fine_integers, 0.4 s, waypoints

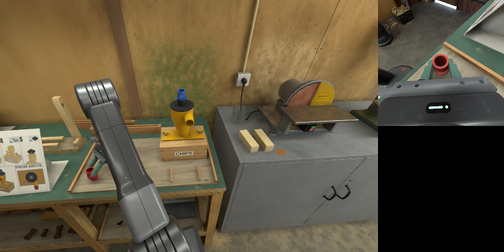R 532 280 72, -45 68 -58, 84 55 0, 36. Base. Camera -83 -23 729, 76 -23 -61, -29 -96 0
53193,28015,7219,-10704,-19778,-5452,3587,0,0,0

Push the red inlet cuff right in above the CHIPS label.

49598,16025,13078,-10054,-24213,-3334,0,5,-4,-1
